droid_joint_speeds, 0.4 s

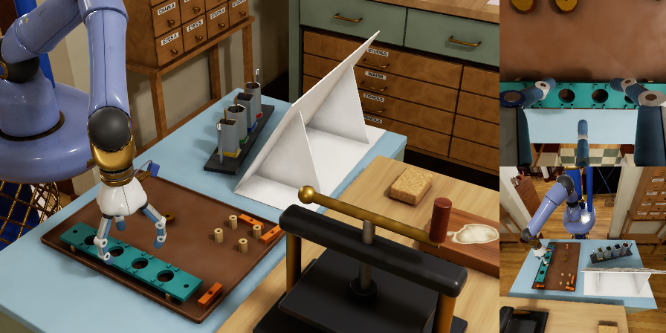R joints -13 49 -48 95 42 56 -19, 528 -167 859, -1 0 -100, 87 -50 -1, 92, tips 0 -54 147, 47 28 146, -47 27 146. Torso joints 504. Base. Camera 1264 -802 1660, -48 68 -56, 83 56 -3

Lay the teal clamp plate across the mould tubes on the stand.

[0.04, 0.04, 0.06, 0.03, 0.05, -0.07, -0.04, 0.35, 0.000, 0.000, 0.000, 0.000, 0.000, 0.000, 0.000, 0.000, 0.000, 0.000, 0.000, 0.000, 0.000]
